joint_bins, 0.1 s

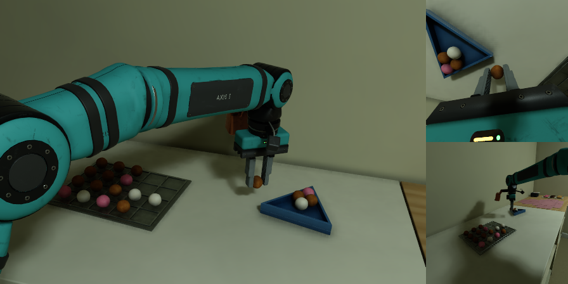R joints 5 28 71 1 81 -60, 926 -73 78, 0 1 -100, -82 58 1, 27. Camera 166 -444 558, 76 50 -42, 56 -83 5

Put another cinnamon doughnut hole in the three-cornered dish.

133 133 120 128 132 118 62
